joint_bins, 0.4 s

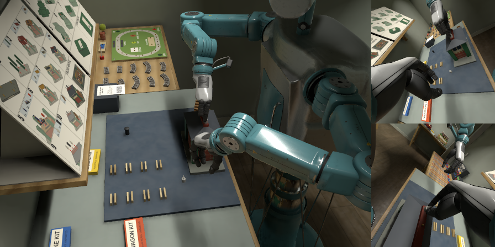R joints 90 31 -82 126 75 -61 22, 354 16 193, 1 3 -100, 25 97 3, 0, tips 14 37 124, 16 55 125, 7 44 66. L joints 100 83 -89 125 107 -56 -22, 397 264 212, 3 -5 -100, -50 86 -6, 25, tips 15 -27 124, 21 -67 126, 4 -67 125. Torso joints 327. Base. Camera 562 1007 915, -12 -80 -60, -99 15 -1

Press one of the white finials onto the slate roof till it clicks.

127 129 128 127 128 129 127 0 128 125 129 128 130 129 128 128 129 128 128 128 128 128 128 128 67 128 128 128 128 128 128 128 128 128 128 128 128 128
